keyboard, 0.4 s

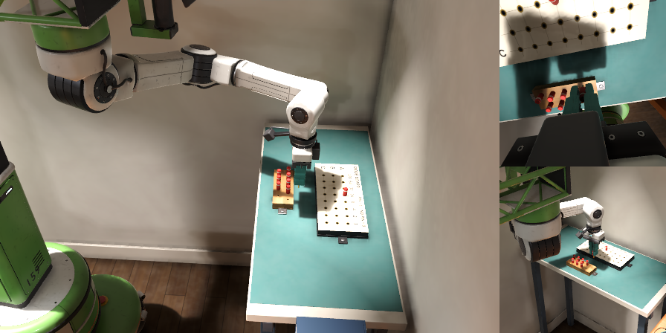R 127 862 1009, -1 100 0, -8 0 -100, 11. Base. Camera 1778, -1 63 78, 100 1 0

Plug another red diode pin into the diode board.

> d83 f1 s13 x11
